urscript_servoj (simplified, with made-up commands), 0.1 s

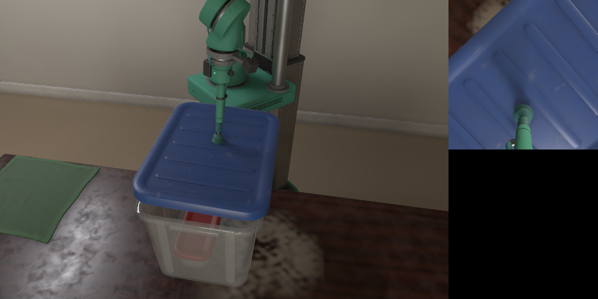R joints -55 23 11 69 -29 89 106, 427 493 293, 6 0 -100, 97 23 6, 0. Torso joints 531. Camera 836 1122 844, -44 -65 -61, -83 56 0
servoj([-0.9541, 0.4062, 0.1938, 1.1984, -0.5116, 1.5602, 1.8495])
rq_move(255)
set_torso([0.531])

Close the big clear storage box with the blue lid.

servoj([-0.9551, 0.4022, 0.2167, 1.2182, -0.4929, 1.5100, 1.8684])
